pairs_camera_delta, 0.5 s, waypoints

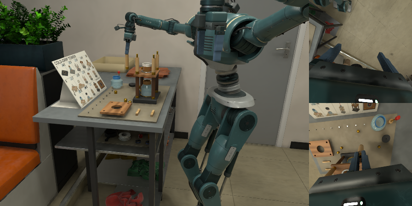R -174 -321 1615, -16 93 34, 2 -34 94, 9. L 164 -151 784, -2 94 34, 23 33 -91, 110. Base. Camera 534, 2 -94 -34

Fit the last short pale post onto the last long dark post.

R: position x=+92 y=-14 z=-46 rotation rx=-0.2 ry=-6.4 rz=-3.0 grip=-9 | L: position x=+0 y=+0 z=+0 | base forward=+0 left=+0 turn_left=+0.0
